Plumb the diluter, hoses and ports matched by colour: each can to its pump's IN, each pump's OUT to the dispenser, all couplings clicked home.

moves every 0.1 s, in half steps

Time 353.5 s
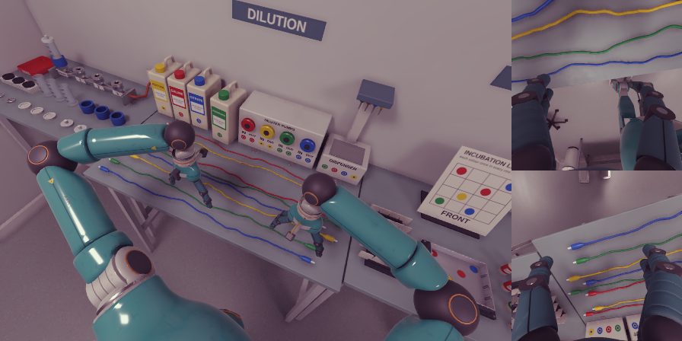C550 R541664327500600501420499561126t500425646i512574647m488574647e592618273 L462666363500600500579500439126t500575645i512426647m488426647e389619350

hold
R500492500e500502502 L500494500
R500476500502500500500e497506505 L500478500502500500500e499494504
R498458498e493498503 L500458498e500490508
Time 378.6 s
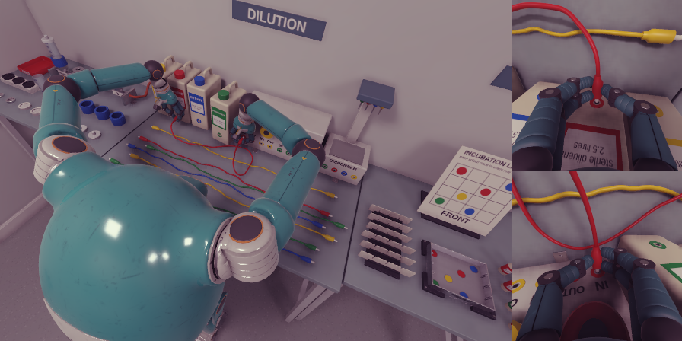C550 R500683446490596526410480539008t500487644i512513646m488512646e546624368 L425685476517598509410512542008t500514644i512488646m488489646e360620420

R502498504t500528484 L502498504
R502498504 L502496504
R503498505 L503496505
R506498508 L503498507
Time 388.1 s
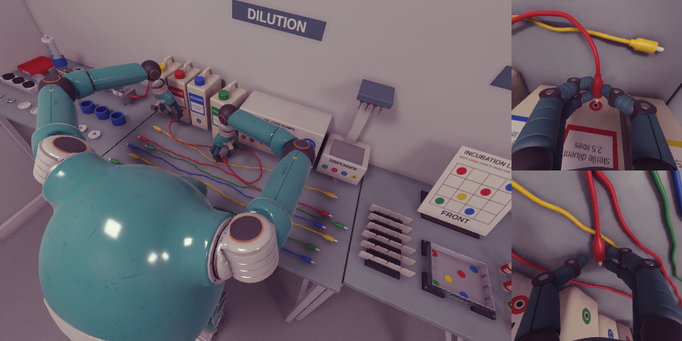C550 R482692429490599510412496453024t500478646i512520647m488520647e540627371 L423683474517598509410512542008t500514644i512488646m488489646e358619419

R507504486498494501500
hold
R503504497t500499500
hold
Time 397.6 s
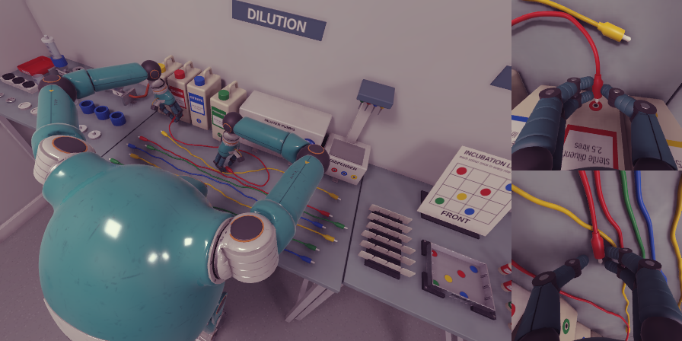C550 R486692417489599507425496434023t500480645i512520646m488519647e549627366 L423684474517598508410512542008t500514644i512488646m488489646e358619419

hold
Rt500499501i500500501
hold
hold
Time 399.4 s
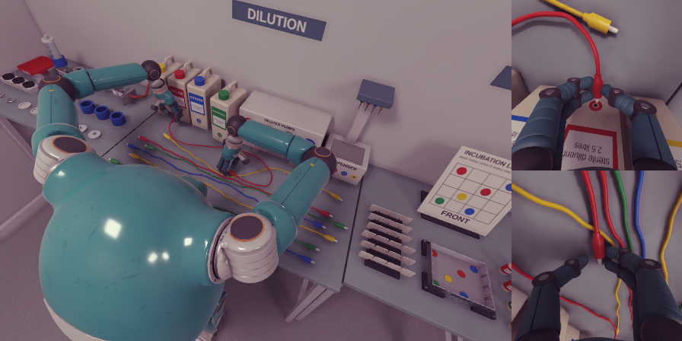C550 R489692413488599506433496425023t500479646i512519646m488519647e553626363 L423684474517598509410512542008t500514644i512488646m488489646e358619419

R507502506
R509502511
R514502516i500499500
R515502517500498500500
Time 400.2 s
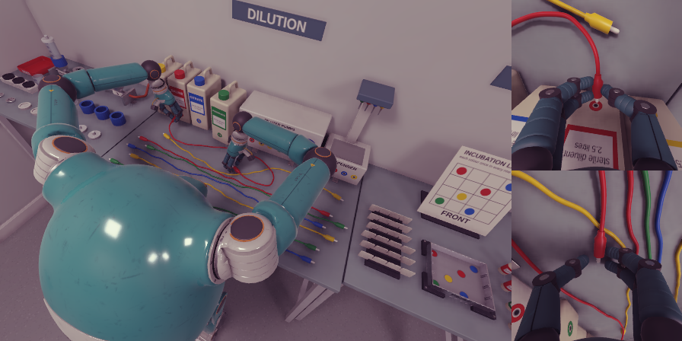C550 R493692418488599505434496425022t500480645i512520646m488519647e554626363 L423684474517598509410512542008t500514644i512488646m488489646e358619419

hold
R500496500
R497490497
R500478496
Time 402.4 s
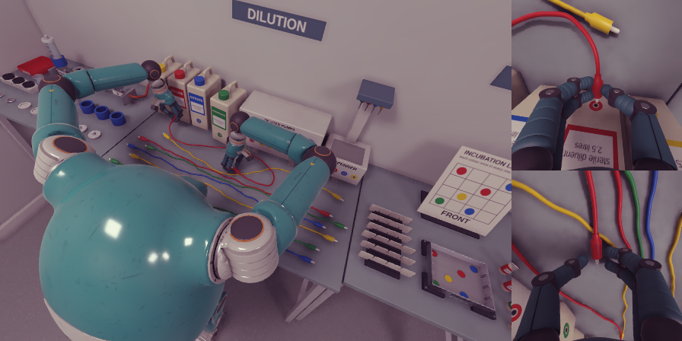C550 R493691415491600504434497425023t500479645i512519646m488519647e553625363 L423684474517598509410512542008t500514644i512488646m488489646e358619419

R504508498
R505506496e502496499
R506504495
R508504494i500501501
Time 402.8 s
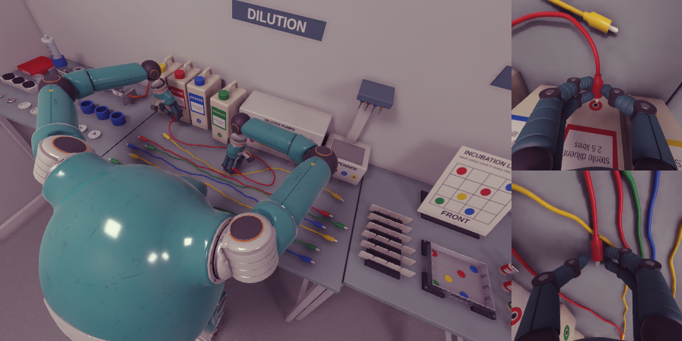C550 R494692415491600504434497425023t500479645i512519646m488519647e554625363 L423683474517598509410512542008t500514644i512488646m488489646e358619419

hold
hold
hold
R501504497t500505500i500496501m500495500
R501502497
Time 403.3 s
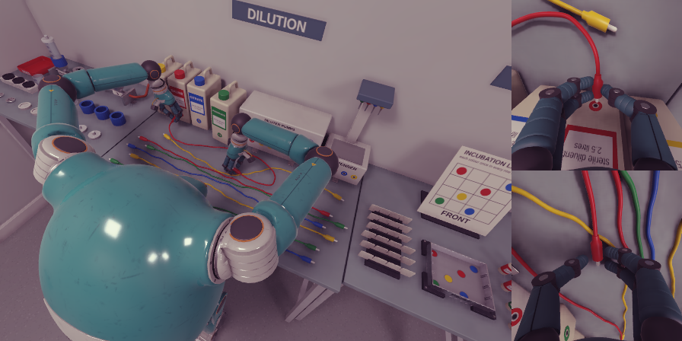C550 R494692414491600504434497425022t500480645i512518646m488518647e554625362 L423684474517598508410512542008t500514644i512488646m488489646e358619419

Rt500505500i500496500m500495500
Rt500505500i500494500m500495500
Rt500505500m500495500
Rt500505500i500494500m500495500
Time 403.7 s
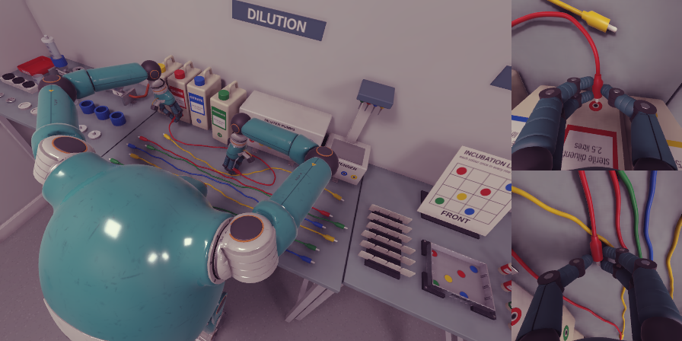C550 R494691414491600504434497425011t500486645i512516648m488512647e554625362 L423684474517598509410512542008t500514644i512488646m488489646e358619419

Rt500499500i500499499m500495500
Rt500502499i500496498m500498499
Rt500507497i500492497m500495498
Rt500512496i500489497m500493497
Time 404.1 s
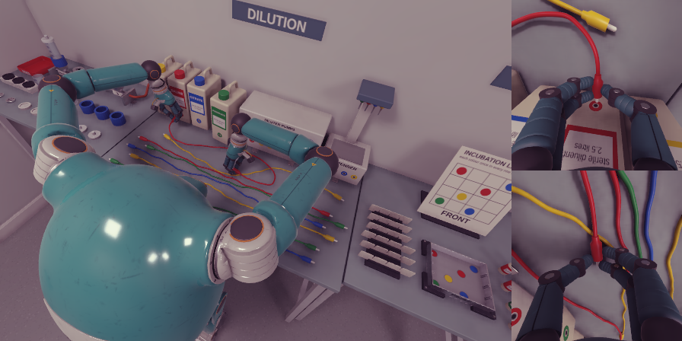C550 R494691414491600504434497425009t500487645i512516647m488510647e554625362 L423684474517598509410512542008t500514644i512488646m488489646e358619419

R503500501t500512495i500488496m500492496
R499496503
R492490510m500492497
R483486516
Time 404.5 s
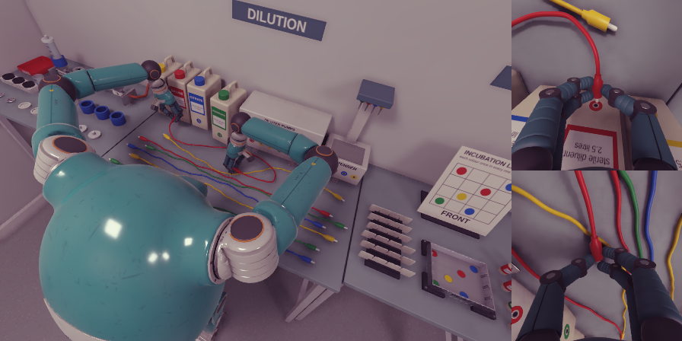C550 R493691415491600504434497425005t500489645i512515647m488507645e554624363 L423684474517598509410512542008t500514644i512488646m488489646e358619419

R473488523
R468494530t500507497m500496498
R468504530t500502500i500498500m500498500
R474510525t500503499i500498500m500498499
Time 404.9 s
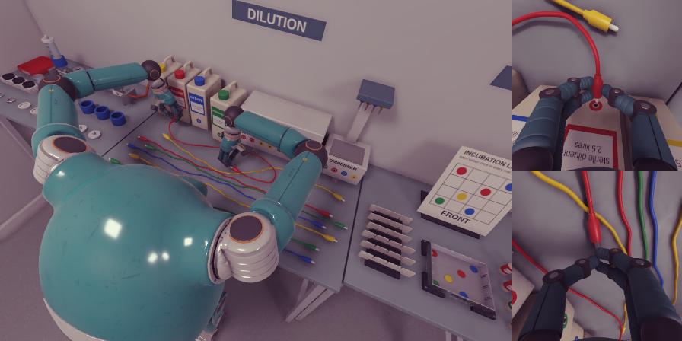C550 R487689421491600504434497425000t500495642i512506644m488504644e547624368 L423683474517598509410512542008t500514644i512488646m488489646e358619419

R483512516t500498503i500501503m500500502
Rt500499503i500500502
Ri500498501
R500500500t500500499i500499500
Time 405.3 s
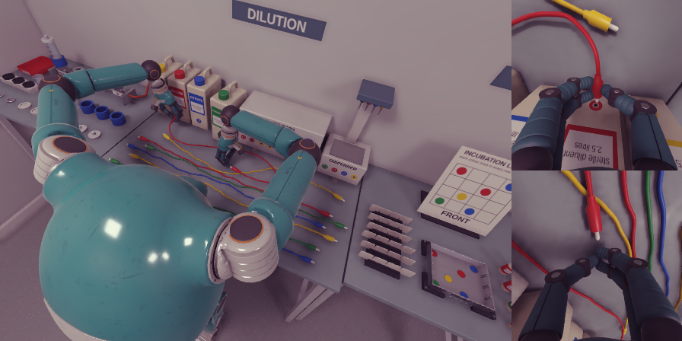C550 R485691423491600504434497425000t500494645i512506646m488505647e544625369 L423683474517598509410512542008t500514644i512488646m488489646e358619419

R504492498t500498500i500501500m500501500
R508478494499498498500t500494500i500506500m500506500
R523470483499496498500t500490501i500509500m500510500
R540472468499494498500i500509500m500510500
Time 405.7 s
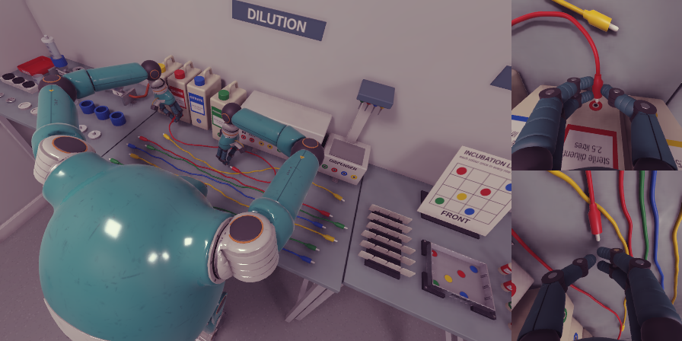C550 R487687421492600503435497424004t500489645i512510646m488509646e546623368 L423683474517598509410512542008t500514644i512488646m488489646e358619419

R560484457500492496500t500494500
R571494448500490496500
R569500448498490496500
R559502455499492498500
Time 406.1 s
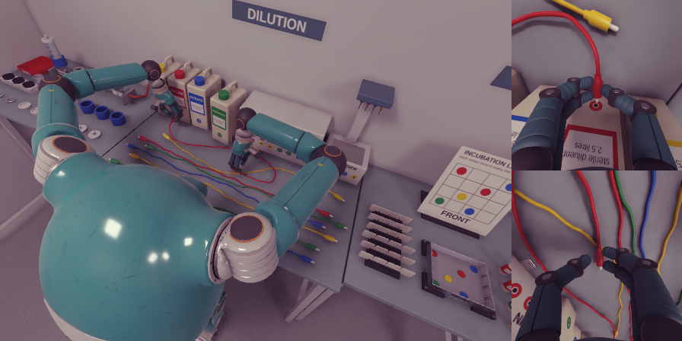C550 R501685411494600503440499420016t500483645i512516646m488516646e559621359 L423684474517598509410512542008t500514644i512488646m488489646e358619419

R542502467499494498500
R529500478
R517500485499498498500e514490487 Lm500524487
R512500492
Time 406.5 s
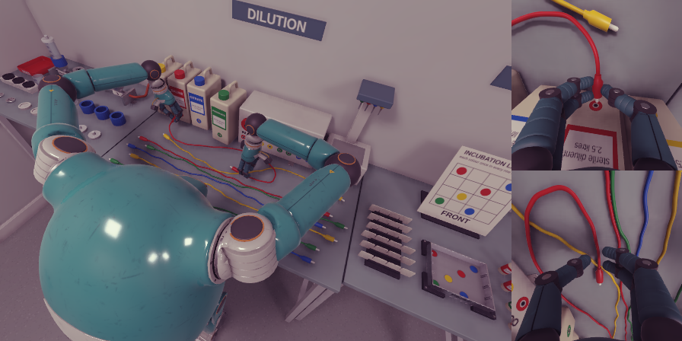C550 R508685405495600503442500418016t500483645i512516646m488516646e565620353 L423684474517598509410512542008t500514644i512488646m488489646e358619419

hold
R502500499
hold
hold
R496504500500498500500
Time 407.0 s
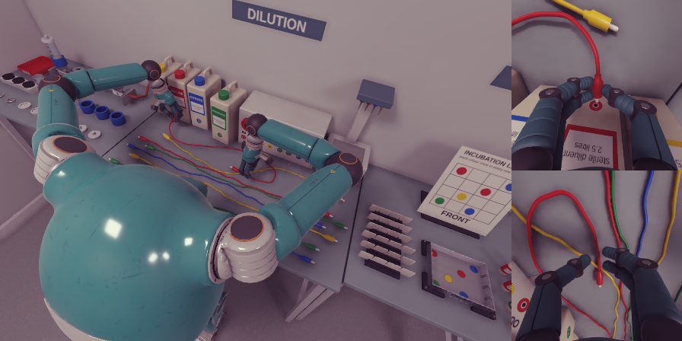C550 R509685405496600503443500418016t500483645i512516646m488516646e566620352 L423683474517598509410512542008t500514644i512488646m488489646e358619419

R494508501500494500500
R496518502500488500500
R498524501500486500500
R497524499
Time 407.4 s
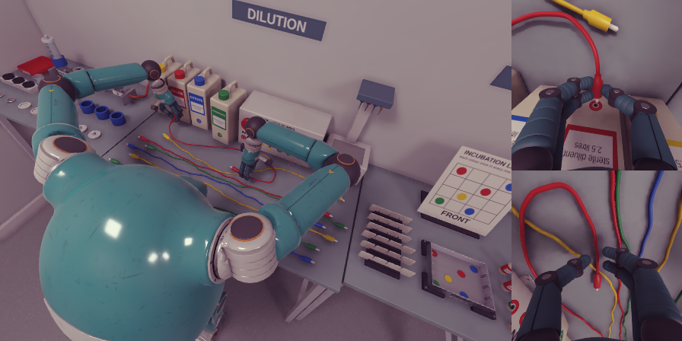C550 R508688405496600503449500414016t500483645i512516646m488516646e565622353 L423684474517598509410512542008t500514644i512488646m488489646e358620419

R498520501
R500516500
R500510500
R500504500
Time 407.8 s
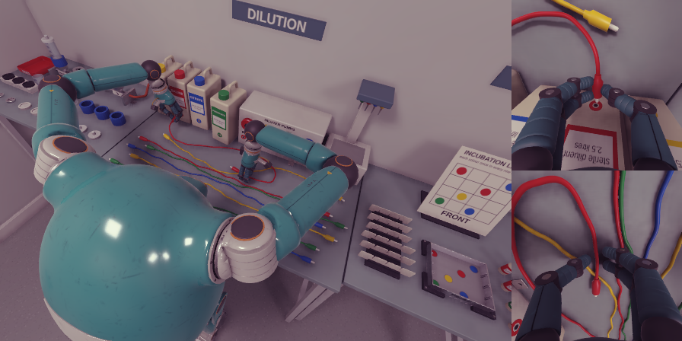C550 R508692405496600503450500414016t500483645i512516646m488516647e565624353 L423684474517598509410512542008t500514644i512488646m488489646e358620419

R500502500
hold
hold
R500502500499500498500t500505500i500496500m500495500
hold
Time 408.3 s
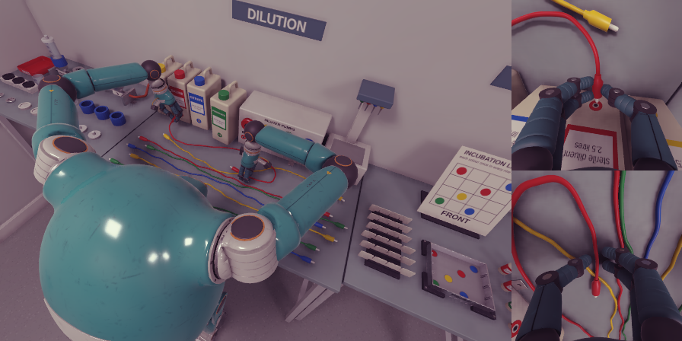C550 R508692405496600502450500414012t500485645i512514646m488514647e564624353 L423683474517598509410512542008t500514644i512488646m488489646e358619419

Ri500496500m500495500
Rt500505500i500496500m500495500
Ri500496500m500495500
Rt500504500i500496500m500495500
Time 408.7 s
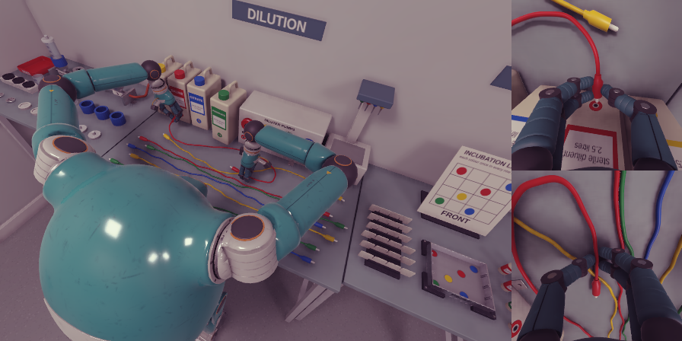C550 R508692405497600502450500414003t500489646i512510646m488509647e564624354 L423684474517598509410512542008t500514644i512488646m488489646e358620419

Rt500505500i500496500m500494500
R502502499i500495500m500493499
R504500498t500501499i500495500m500493499
R505496496i500493500m500497499
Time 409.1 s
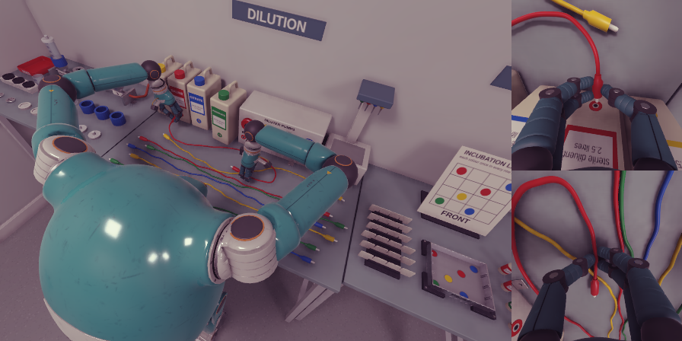C550 R508692405497600502450500414002t500488647i512508648m488507648e565623353 L423684474517598508410512542008t500514644i512488646m488489646e358620419

R509490496i500493499
R509484496t500504499i500497499m500496499
R510482493t500510496i500494496m500491496
R510482493t500516493i500490494m500487494
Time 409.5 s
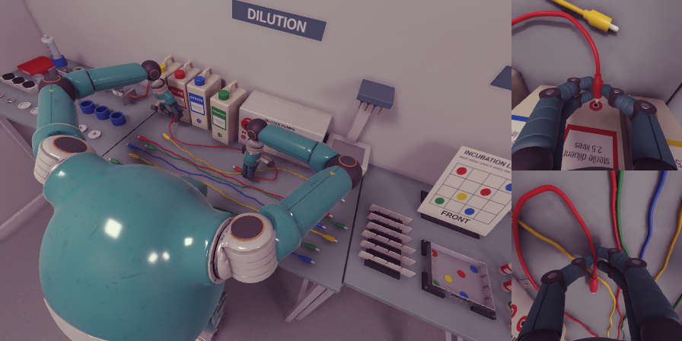C550 R510688403497600502449500414001t500488646i512506647m488506648e566622352 L423683474517598509410512542008t500514644i512488646m488489646e358619419

R507486497t500520491i500486493m500484492
Rt500519491
hold
R500500500
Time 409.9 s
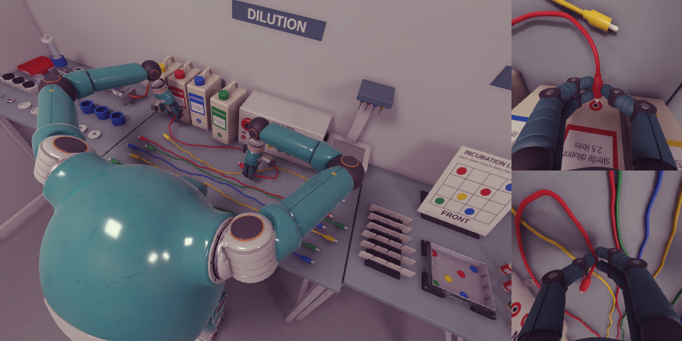C550 R511687403496600502450500414000t500489646i512506647m488506647e567621351 L423684474517598509410512542008t500514644i512488646m488489646e358619419

hold
hold
hold
R494500505
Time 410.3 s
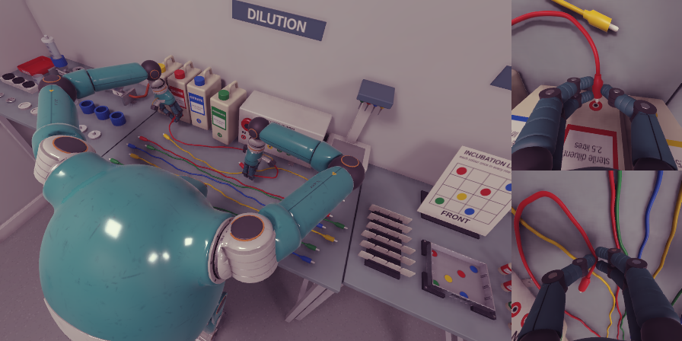C550 R511687403496600502449500414000t500489646i512506647m488506647e567621351 L423683474517598509410512542008t500514644i512488646m488489646e358619419

R486500513501504502500
R477500522501508502500
R469498528500510500500
R460498534500512500500
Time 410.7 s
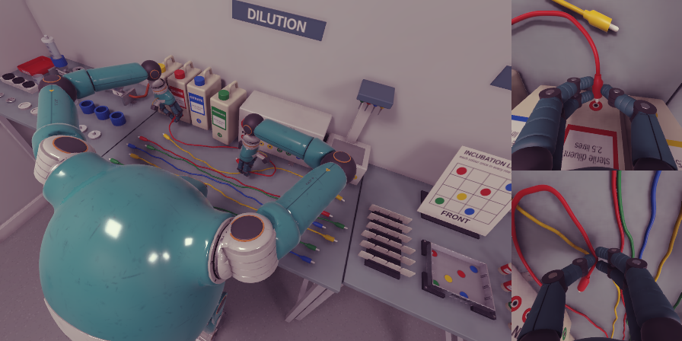C550 R505687408496600503445500417000t500489646i512506647m488506647e563622355 L423683474517598509410511542008t500514644i512488646m488489646e358620419

R457500535500514500500
R457504535500514500500
R459506534500514500500e457500535
R467514528
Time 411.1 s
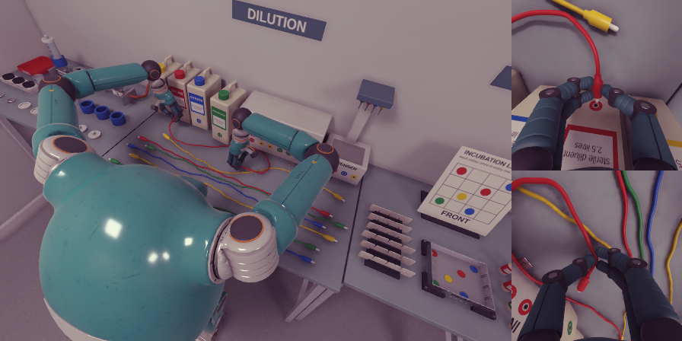C550 R496688416496600503436499423000t500490646i512506647m488505647e554622363 L423683474517598509410511542008t500514644i512488646m488489646e358619419

R477520517502502499500
R486518509
R494512505
hold
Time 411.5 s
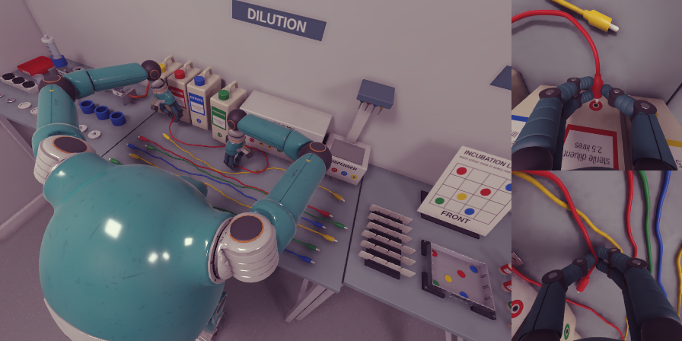C550 R494691418496600503436500423000t500490646i512506647m488505647e550624366 L423683474517598509410512542008t500514644i512488646m488489646e358619419

hold
R500500500
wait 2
R500498500t500511494i500493495m500492495
Rt500499498i500505499m500505499
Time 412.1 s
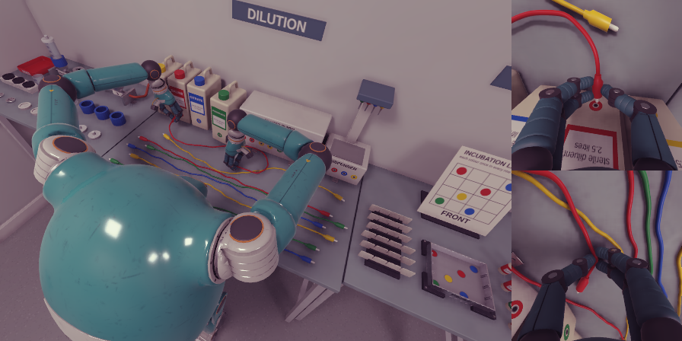C550 R493691418496600503436500423000t500490645i512506646m488506647e550624366 L423684474517598509410512542008t500514644i512488646m488489646e358619419

R500498500t500491500i500513500m500513500
R500496500t500489500i500514500m500514500
R500486500m500512500
R497474503t500496500i500505500m500505500
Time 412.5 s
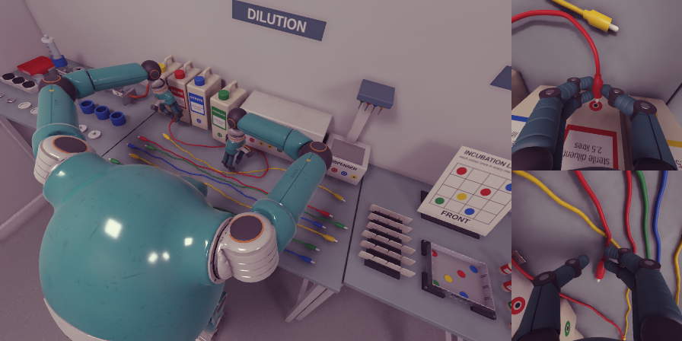C550 R493689418496600503436500423023t500480645i512519646m488519646e550624366 L423684474517598509410512542008t500514644i512488646m488489646e358620419

R484468514499500503500i500501500
R471470527500502504500
R460482534502502508500
R459496534502502510500
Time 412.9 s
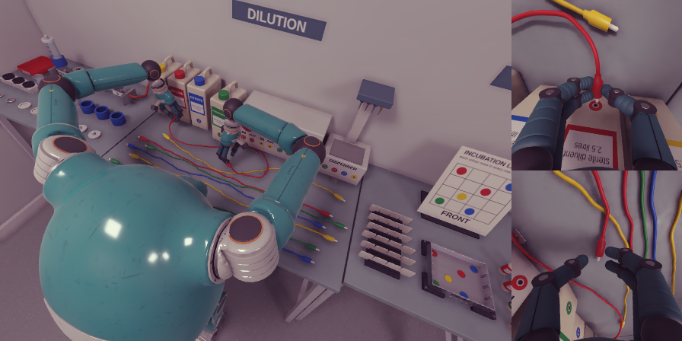C550 R487684424492600504436498424024t500479645i512520646m488520647e546622369 L423684474517598509410512542008t500514644i512488646m488489646e358619419

R467502528502502508500
R477502522503502505500
R486500513
R492500506502500504500
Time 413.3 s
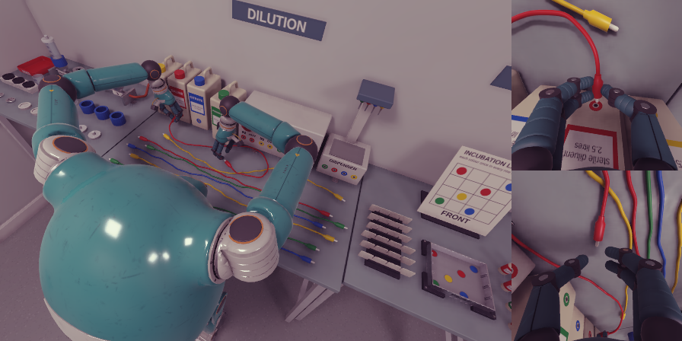C550 R482684428488599505435496424024t500479645i512520646m488520647e541623371 L423684474517598509410512542008t500514644i512488646m488489646e358619419

R497500503
hold
hold
hold
R503488497499506498500
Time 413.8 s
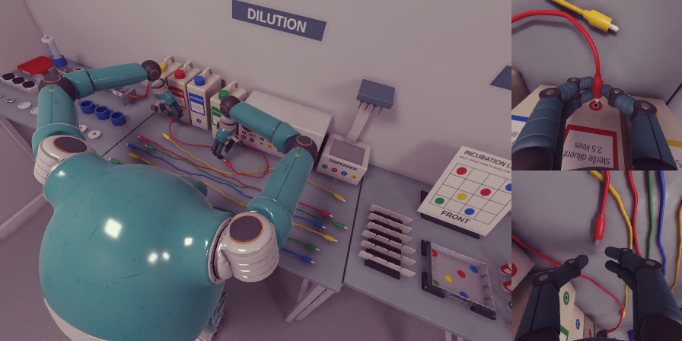C550 R482684428487599505435496424024t500479645i512520646m488520647e541624371 L423684474517598509410512542008t500514644i512488646m488489646e358619419

R507476490498510496500
R520480476498518496500
R531496462497524495500e535486480
R524514467497522495500
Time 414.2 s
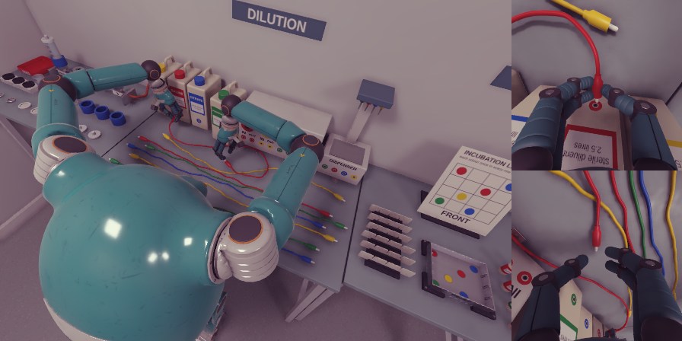C550 R486681423491599505426497433024t500479645i512520646m488520647e546621369 L423684474517598508410512542008t500514644i512488646m488489646e358619419

R512522483498514496500
R504524494
R500514500500502500500
hold
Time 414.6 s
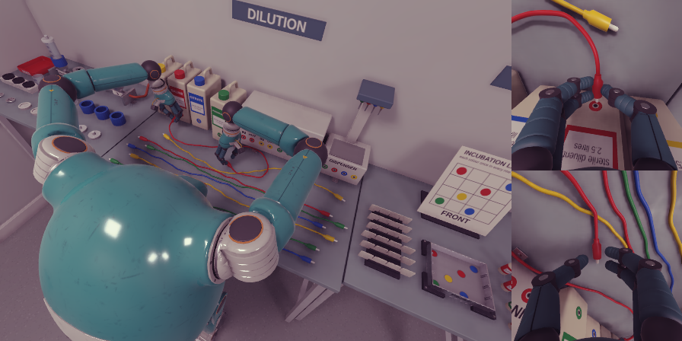C550 R487685421493600505421498438024t500479645i512520646m488520647e547622368 L423684474517598508410512542008t500514644i512488646m488489646e358619419

hold
R500500500
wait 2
R499508498
R499516498501500502500
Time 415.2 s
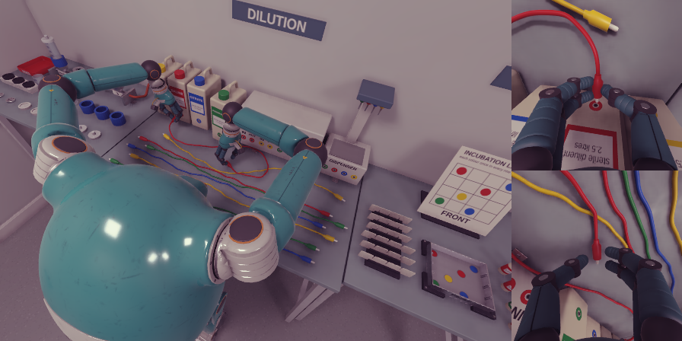C550 R487686421493600505421498438024t500479645i512520646m488520647e547623368 L423683474517598509410512542008t500514644i512488646m488489646e358619419

R499522498
R502522499501502502500
R500522500
R500518500
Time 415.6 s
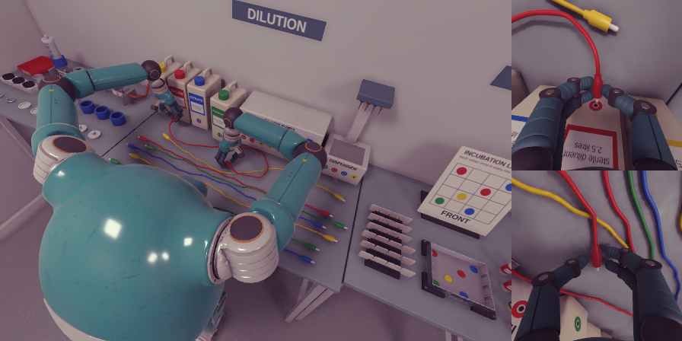C550 R487691421491599506421497439024t500479645i512520646m488520647e547626367 L423684474517598509410512542008t500514644i512488646m488489646e358619419

R500510500
R500504500
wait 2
R502504499t500504500i500496500m500495500
hold
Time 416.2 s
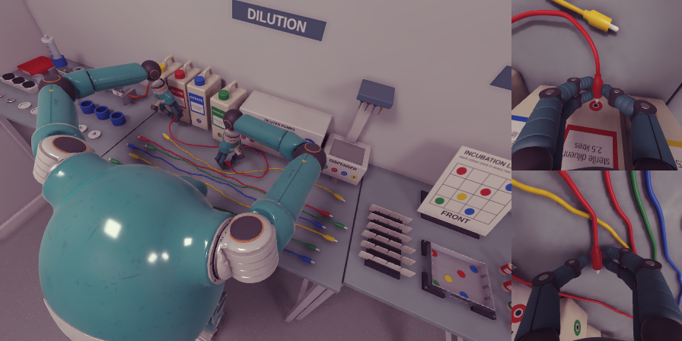C550 R488692421492599506421497439022t500480645i512519646m488519647e547626367 L423684474517598509410512542008t500514644i512488646m488489646e358619419

R501506497m500495500
Rt500504501i500496501m500495500
Rm500495500
Rt500504500i500496500m500495500
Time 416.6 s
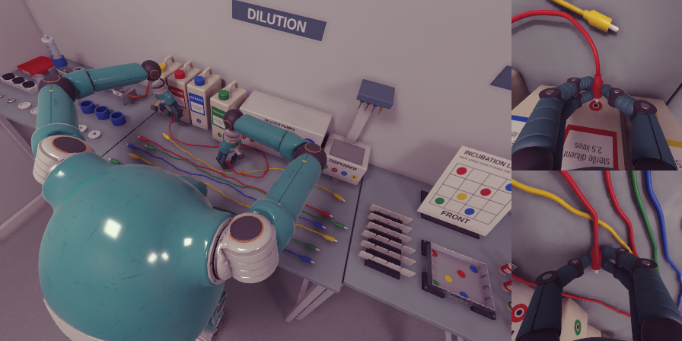C550 R488692421492599506421497439014t500483646i512515647m488514647e547626367 L423684474517598509410512542008t500514644i512488646m488489646e358619419

Rt500500499i500494500m500499500
Ri500497499 Lm500525486
Rt500514495i500491497m500489496
R502506499t500526488i500483492m500480491
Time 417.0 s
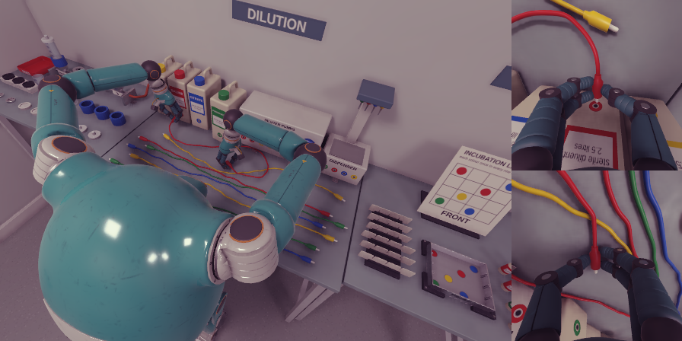C550 R487692420491599506421497439012t500483645i512512646m488512647e547627367 L423684474517598508410512542008t500514644i512488646m488489646e358619419

R502502499t500534481i500476488m500474486
R502496499t500532482m500474486
R503480501t500531482
R504464505t500530482
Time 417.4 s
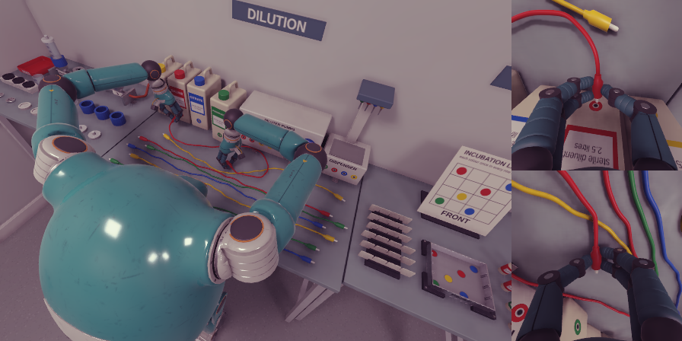C550 R488690420491599506421497439009t500486645i512512646m488512647e548626367 L423684474517598508410512542008t500514644i512488646m488489646e358619419

R507458506
R510462507
R507476506
R503490503
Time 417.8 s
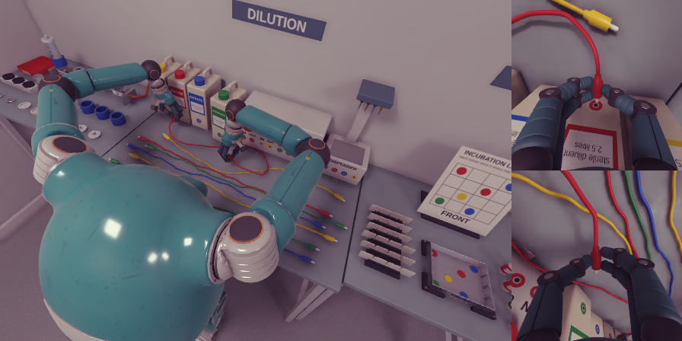C550 R489683422491599506421497439009t500486645i512512646m488512647e549622367 L423683474517598509410512542008t500514644i512488646m488489646e358619419

hold
hold
R503494505500506500500
R503486512501514502500 L499500498
